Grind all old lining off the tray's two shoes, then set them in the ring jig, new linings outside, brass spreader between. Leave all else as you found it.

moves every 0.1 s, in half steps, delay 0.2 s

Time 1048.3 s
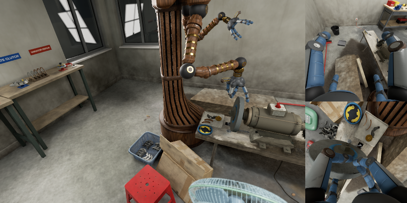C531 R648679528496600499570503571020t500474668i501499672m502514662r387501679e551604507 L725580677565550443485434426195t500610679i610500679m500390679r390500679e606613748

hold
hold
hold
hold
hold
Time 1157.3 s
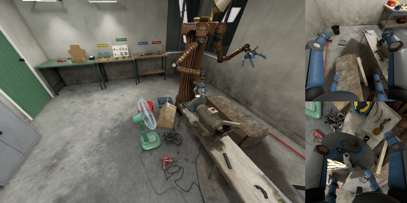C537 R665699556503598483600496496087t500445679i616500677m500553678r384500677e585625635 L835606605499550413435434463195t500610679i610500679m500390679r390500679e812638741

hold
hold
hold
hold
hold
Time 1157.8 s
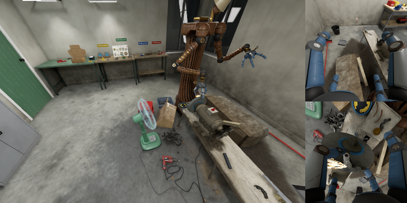C537 R665699556503598483600496496087t500445679i616500677m500553678r384500677e585625635 L835606605499550413435434463195t500610679i610500679m500390679r390500679e812638741

hold
hold
hold
hold
hold
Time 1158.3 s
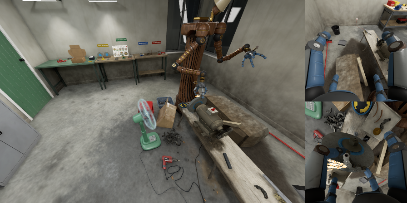C537 R665699556503598483600496496087t500445679i616500677m500553678r384500677e585625635 L835606605499550413435434463195t500610679i610500679m500390679r390500679e812638741

hold
hold
hold
hold
hold
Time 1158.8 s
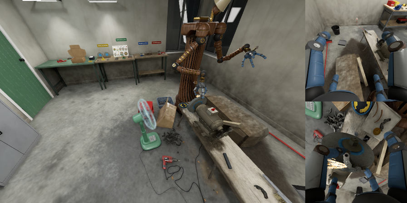C537 R665699556503598483600496496087t500445679i616500677m500553678r384500677e585625635 L835606605499550413435434463195t500610679i610500679m500390679r390500679e812638741

hold
hold
hold
hold
hold
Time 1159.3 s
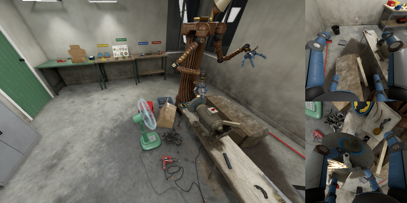C537 R665699556503598483600496496087t500445679i616500677m500553678r384500677e585625635 L835606605499550413435434463195t500610679i610500679m500390679r390500679e812638741

hold
hold
hold
hold
hold
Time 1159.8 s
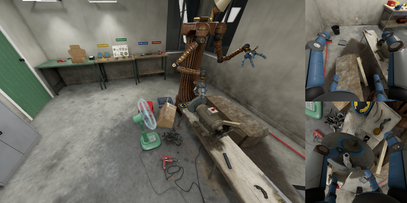C537 R665699556503598483600496496087t500445679i616500677m500553678r384500677e585625635 L835606605499550413435434463195t500610679i610500679m500390679r390500679e812638741

Rt500532488m495463486
hold
hold
hold
hold
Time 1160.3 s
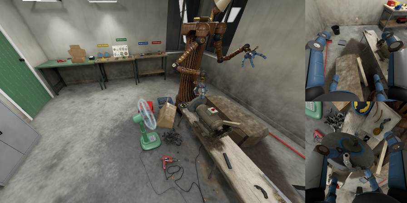C537 R665699556503598483600496496087t500446679i616500677m500553678r384500677e585625635 L835606605499550413435434463195t500610679i610500679m500390679r390500679e812638741

hold
hold
hold
hold
hold
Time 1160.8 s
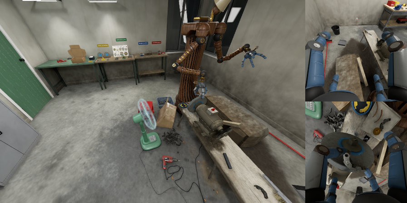C537 R665699556503598483600496496087t500446679i616500677m501553678r384500677e585625634 L836606605499550413435434463195t500610679i610500679m500390679r390500679e812638741

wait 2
R502500506497500499500
R497500516
R496500514t500532488m497461485
Rt500530488m503460484
hold
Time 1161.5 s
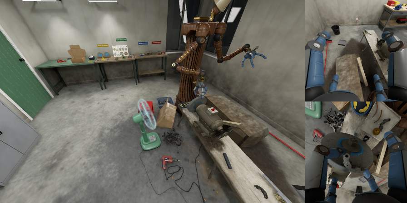C537 R665699558504598482600495497087t500448678i616500677m494554679r384500677e584624637 L836606605499550413435434463195t500610679i610500679m500390679r390500679e812638741

Rm505459483
R503496501503500501500
R500470506516498503500e493488473
R499444504530494507500e502494444
R504452482532480508500e519506426
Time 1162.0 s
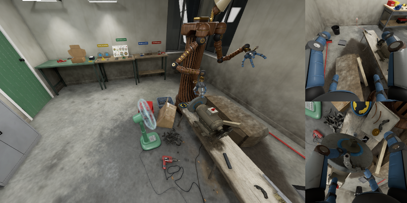C537 R664696560503599486600496497087t500448678i616500677m497555679r384500677e584623634 L836605605499550413435434463195t500610679i610500679m500390679r390500679e812638741

R513472456528464509500e526502407
R518486439525458506500e524488391
R525494424520466504500
R527502411516474503500
R528506402514484504500m502459483
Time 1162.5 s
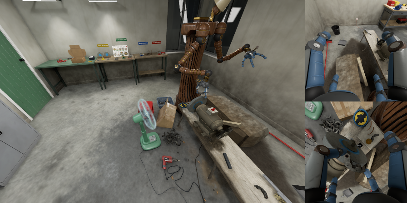C537 R666688548497599512597500524087t500448678i616500677m498555679r384500677e592623607 L835606604499550413435434463195t500610679i610500679m500390679r390500679e811638741

R530512395510494505500
R532516394508500504500
R529520399508500504500
R520530428
R510540467
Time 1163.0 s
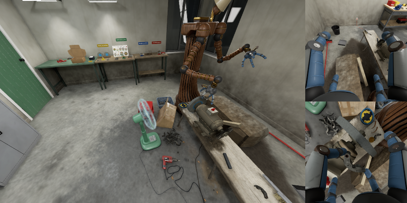C537 R674692521492596525595499532087t500448678i616500677m498555679r384500677e609617577 L836606605499550413435434463195t500610679i610500679m500390679r390500679e811638741

R507536489m503459483
R515518489498502501500
R521506480
R518502473498500501500
R513502468
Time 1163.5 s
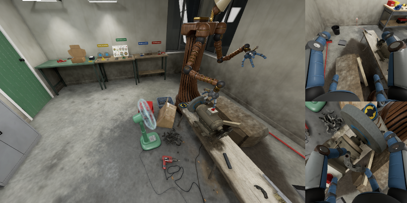C537 R678698515492596526595500532087t500448678i616500677m500555679r388500678e615616572 L836605605499550413435434463195t500610679i610500679m500390679r390500679e811638741

R506502466
R499502466
R494498470
R494482481
R498462494t500530489m499459483
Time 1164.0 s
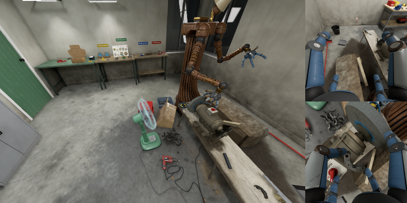C537 R679698507492596525595499532087t500448678i616500677m501555679r390502679e619614567 L836606605499550413435434463195t500610679i610500679m500390679r390500679e811638741

R503464501
R503482501
hold
hold
hold
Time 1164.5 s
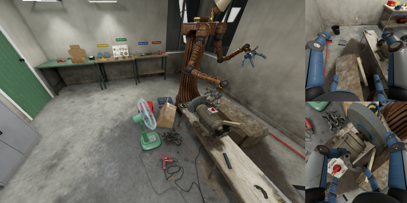C537 R678691507492597525595500532087t500448678i616500677m499555679r385500677e617611566 L836606605499550413435434463195t500610679i610500679m500390679r390500679e811638741

hold
hold
R489496550496500499500
R476492597493500498500e412518578
R467490621491500497500t500529489m502458483e398512593
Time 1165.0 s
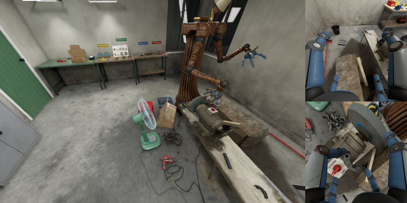C537 R677691510492597524595500532087t500448678i616500677m499555679r385500677e614613569 L836606604499550413435434463195t500610679i610500679m500390679r390500679e811638741

R467490623492500496500e408514603
R470492624492502496500e420520613
R471494621493508498500e428518619
R477496609489526499500
R484500592487544500500
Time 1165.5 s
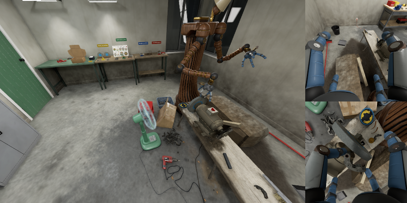C537 R667688546496599512596501527087t500448678i616500677m501555679r385500677e592618597 L836605605499550413435434463195t500610679i610500679m500390679r390500679e811638741

R493504574487554500500
R499508559487554500500
R502528544480546496500
R503550527472534492500
R505552509475518494500e494504589
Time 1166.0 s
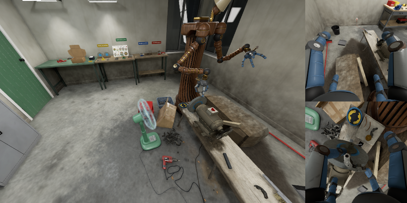C537 R665691561500600498599499485087t500448678i616500677m501555679r385500677e587625628 L836606605499550413435434463195t500610679i610500679m500390679r390500679e812638741

R508542491482506498500m499458482e503506552
R508526487
hold
hold
hold
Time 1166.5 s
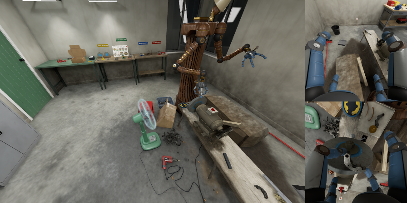C537 R667700560503599484597494477087t500448678i616500677m500555679r385500677e588628639 L836606605499550413435434463195t500610679i610500679m500390679r390500679e812638741

R503500501
hold
hold
hold
hold
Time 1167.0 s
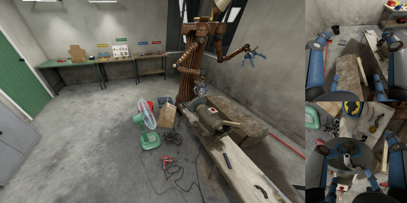C537 R666700560503599484597494477087t500448678i616500677m500555679r385500677e588628639 L836606605499550413435434463195t500610679i610500679m500390679r390500679e811638741

hold
hold
hold
hold
hold
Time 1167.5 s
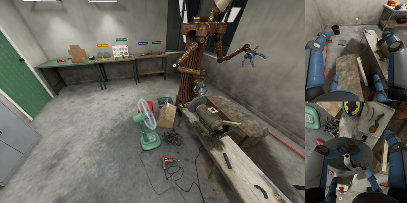C537 R666700560503599484597494477087t500448678i616500677m500555679r385500677e588628639 L836606605499550413435434463195t500610679i610500679m500390679r390500679e811638741

hold
hold
R507502489
R510502480
R509502482
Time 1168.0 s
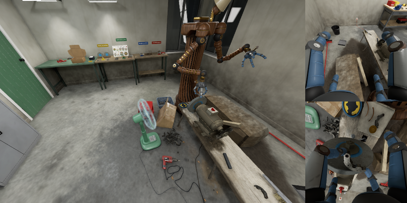C537 R667700560503599484597494477087t500448678i616500677m500555679r385500677e589628638 L835606605499550413435434463195t500610679i610500679m500390679r390500679e811638741

R507502489
Rm497459482
hold
hold
hold
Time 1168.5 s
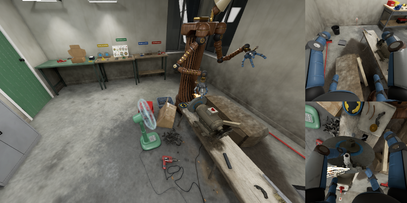C537 R667700557502599484597494477087t500446678i616500677m502553678r385500677e590629637 L835606605499550413435434463195t500610679i610500679m500390679r390500679e812638741

Rm496460484
hold
hold
hold
hold
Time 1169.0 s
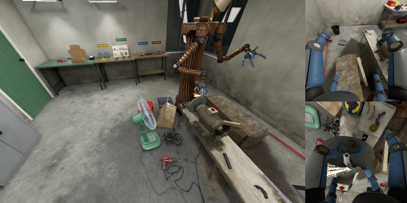C537 R667700557502599484597494477087t500446678i616500677m502553678r385500677e590629637 L835606605499550413435434463195t500610679i610500679m500390679r390500679e812638741

hold
hold
L504504499
Rm495461484
hold
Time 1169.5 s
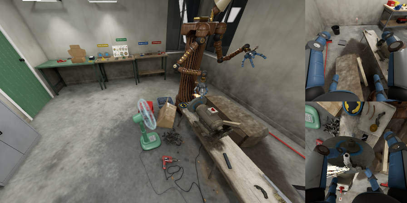C537 R667700557502599485597494477087t500446678i616500677m502553678r385500677e590629637 L835605605499550413435434463195t500610679i610500679m500390679r390500679e812638741

hold
R507502496497500499500
hold
hold
hold
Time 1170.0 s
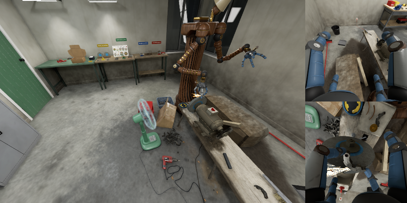C537 R667700558502599484597494476087t500446678i616500677m500553678r385500677e590629637 L835605605499550413435434463195t500610679i610500679m500390679r390500679e812638741

hold
hold
hold
hold
hold
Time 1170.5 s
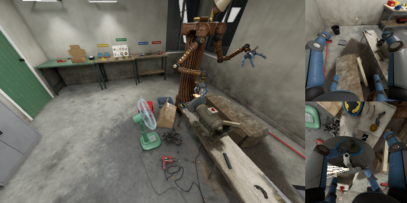C537 R667700558502599484597494476087t500446678i616500677m500553678r385500677e590629637 L835605605499550413435434463195t500610679i610500679m500390679r390500679e812638741

hold
hold
hold
hold
hold
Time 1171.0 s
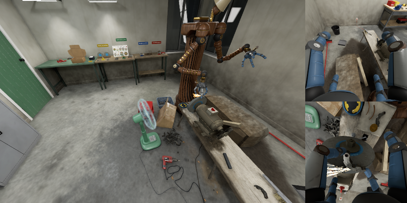C537 R667700558502599484597494476087t500446678i616500677m500553678r385500677e590629637 L835605605499550413435434463195t500610679i610500679m500390679r390500679e812638741

hold
hold
hold
hold
hold
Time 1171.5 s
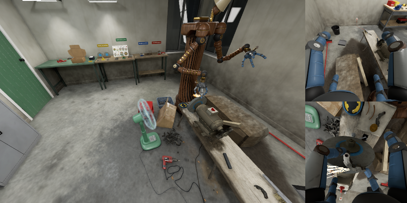C537 R667700558502599484597494476087t500446678i616500677m500553678r385500677e590629637 L835605605499550413435434463195t500610679i610500679m500390679r390500679e812638741

hold
hold
hold
hold
hold
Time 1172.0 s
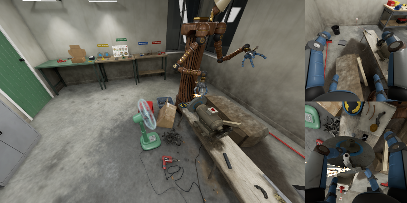C537 R667700558502599484597494476087t500446678i616500677m500553678r385500677e590629637 L835605605499550413435434463195t500610679i610500679m500390679r390500679e812638741

hold
hold
hold
hold
hold
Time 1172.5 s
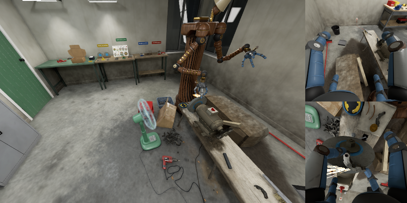C537 R667700558502599484597494476087t500446678i616500677m500553678r385500677e590629637 L835605605499550413435434463195t500610679i610500679m500390679r390500679e812638741

hold
hold
hold
hold
hold
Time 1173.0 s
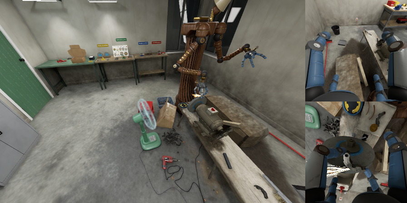C537 R667700558502599484597494476087t500446678i616500677m500553678r385500677e590629637 L835605605499550413435434463195t500610679i610500679m500390679r390500679e812638741

hold
hold
hold
hold
hold
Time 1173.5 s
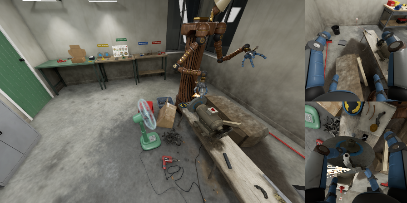C537 R667700558502599484597494476087t500446678i616500677m500553678r385500677e590629637 L835605605499550413435434463195t500610679i610500679m500390679r390500679e812638741

hold
hold
hold
hold
hold
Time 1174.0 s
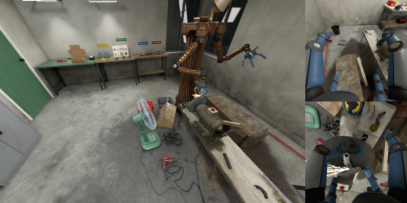C537 R667700558502599484597494476087t500446678i616500677m500553678r385500677e590629637 L835605605499550413435434463195t500610679i610500679m500390679r390500679e812638741

hold
hold
hold
hold
hold
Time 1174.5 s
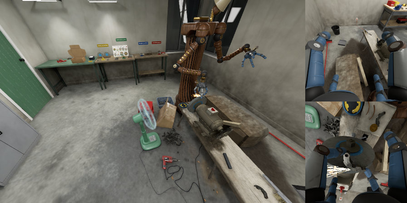C537 R667700558502599484597494476087t500446678i616500677m500553678r385500677e590629637 L835605605499550413435434463195t500610679i610500679m500390679r390500679e812638741

hold
hold
hold
hold
hold
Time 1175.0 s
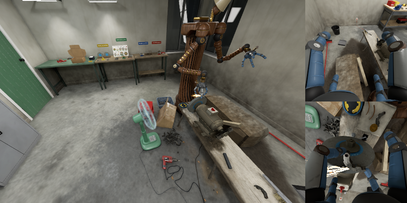C537 R667700558502599484597494476087t500446678i616500677m500553678r385500677e590629637 L835605605499550413435434463195t500610679i610500679m500390679r390500679e812638741

hold
hold
hold
hold
hold
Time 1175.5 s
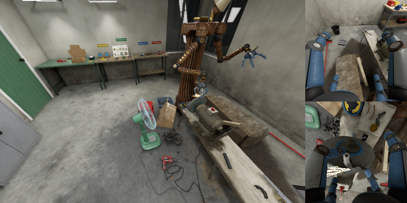C537 R667700558502599484597494476087t500446678i616500677m500553678r385500677e590629637 L835605605499550413435434463195t500610679i610500679m500390679r390500679e812638741

hold
hold
hold
hold
hold
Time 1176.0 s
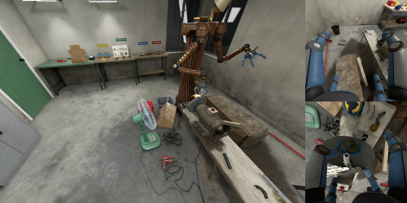C537 R667700558502599484597494476087t500446678i616500677m500553678r385500677e590629637 L835605605499550413435434463195t500610679i610500679m500390679r390500679e812638741

hold
hold
hold
hold
hold
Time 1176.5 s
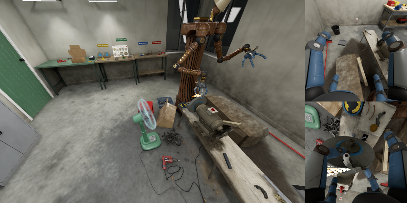C537 R667700558502599484597494476087t500446678i616500677m500553678r385500677e590629637 L835605605499550413435434463195t500610679i610500679m500390679r390500679e812638741

hold
hold
hold
hold
hold
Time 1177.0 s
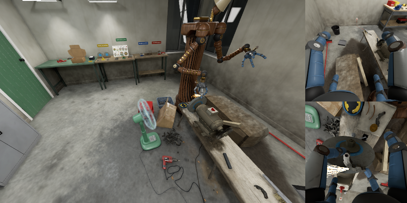C537 R667700558502599484597494476087t500446678i616500677m500553678r385500677e590629637 L835605605499550413435434463195t500610679i610500679m500390679r390500679e812638741

hold
hold
hold
hold
hold
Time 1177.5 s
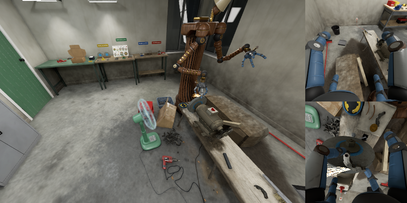C537 R667700558502599484597494476087t500446678i616500677m500553678r385500677e590629637 L835605605499550413435434463195t500610679i610500679m500390679r390500679e812638741

hold
hold
hold
hold
hold
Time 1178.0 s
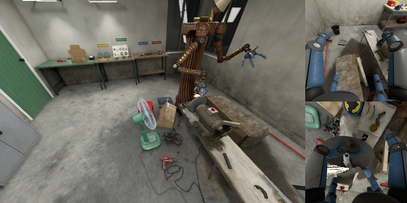C537 R667700558502599484597494476087t500446678i616500677m500553678r385500677e590629637 L835605605499550413435434463195t500610679i610500679m500390679r390500679e812638741

hold
hold
hold
hold
hold
